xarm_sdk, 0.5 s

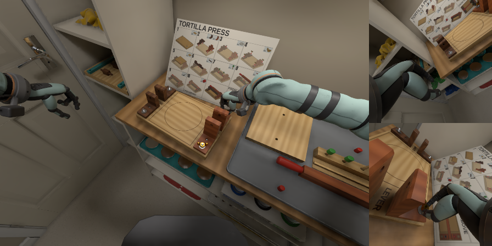R 534 -153 67, 0 0 -100, 84 54 0, 3, tips 13 28 104, 13 51 105, 6 38 53. L 431 337 178, 0 0 -100, -93 36 0, 12, tips 12 -22 104, 13 -57 106, 6 -36 62. Base. Camera 146 2 497, 61 1 -80, 1 -100 0
right.set_servo_cartesian([534.1, -153.3, 67.1, 179.9, 0.1, 122.8])
right.set_gripper_position(35)
right.move_thumb(12.9, 28.4, 103.7)
right.move_index(13.1, 50.5, 105.0)
right.move_middle(5.7, 38.1, 52.7)
left.set_servo_cartesian([430.7, 336.7, 177.6, -180.0, 0.1, -111.0])
left.set_gripper_position(130)
left.move_thumb(12.4, -21.6, 104.4)
left.move_index(12.6, -56.8, 105.7)
left.move_middle(5.6, -36.3, 62.2)
base.move(0.0, 0.0, 0.0)

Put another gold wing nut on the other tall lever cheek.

right.set_servo_cartesian([533.2, -153.2, 61.3, 179.9, 0.1, 122.8])
right.set_gripper_position(88)
right.move_thumb(12.3, 25.5, 103.7)
right.move_index(12.9, 53.8, 105.3)
right.move_middle(5.7, 38.1, 52.6)
left.set_servo_cartesian([430.6, 336.5, 177.7, -180.0, 0.1, -111.0])
left.set_gripper_position(129)
left.move_thumb(12.0, -21.2, 104.4)
left.move_index(12.6, -57.5, 105.8)
left.move_middle(5.5, -36.7, 61.9)
base.move(0.0, -0.1, 0.0)
